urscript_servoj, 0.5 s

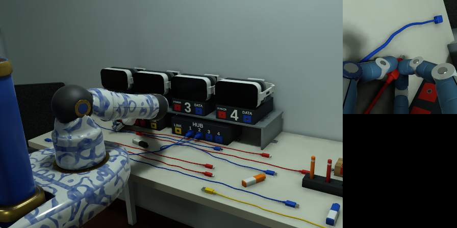R joints 10 107 85 59 -50 43 -11, 597 412 16, -4 82 -57, 84 33 43, 4, tips 0 -12 144, 4 3 141, -10 9 145. Torso joints 575. Base. Camera -520 -771 612, 75 57 -33, 58 -81 -6
servoj([0.1707, 1.8635, 1.4908, 1.0348, -0.8774, 0.7560, -0.1847])
rq_move(248)
set_thumb([0.000, -0.012, 0.144])
set_index([0.004, 0.003, 0.141])
set_middle([-0.010, 0.009, 0.145])
set_torso([0.575])
set_base([0.000, 0.000, 0.0000])

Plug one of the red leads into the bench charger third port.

servoj([0.1910, 1.8440, 1.4735, 1.0871, -0.8839, 0.7350, -0.1506])
rq_move(255)
set_thumb([0.000, -0.001, 0.139])
set_index([-0.004, -0.002, 0.136])
set_middle([0.005, -0.004, 0.135])
set_base([0.000, 0.000, -0.0001])
